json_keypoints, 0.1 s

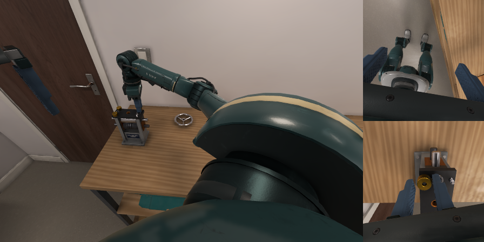R 544 -380 194, 0 0 -100, -69 72 0, 29. L 351 -32 445, 0 0 -100, 0 -100 0, 110. Base. Head -54 41. Camera 78 -68 571, 44 -61 -66, -81 -58 0
{"right": {"points": [544.7, -380.2, 313.7, 561.1, -397.4, 193.6, 527.5, -362.4, 193.8]}, "left": {"points": [350.9, -31.5, 564.7, 351.0, -96.7, 444.8, 350.9, 33.3, 444.7]}, "base": [0.0, 0.0, 0.000], "head": [-0.947, 0.722]}

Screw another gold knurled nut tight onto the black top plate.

{"right": {"points": [544.7, -379.9, 314.7, 567.3, -387.5, 194.6, 521.2, -372.3, 194.8]}, "left": {"points": [350.8, -31.8, 564.4, 350.9, -96.9, 444.5, 350.8, 33.1, 444.4]}, "base": [0.1, 0.0, 0.000]}
